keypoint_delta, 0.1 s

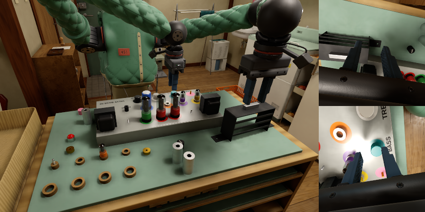R 57 349 754, -1 100 0, -25 0 97, 36. L 264 261 476, 0 100 0, -97 0 -25, 36. Base. Camera 470, 0 51 86, 100 0 0

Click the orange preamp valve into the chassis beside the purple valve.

R480464473499501500498501500 L499499500 B500500500
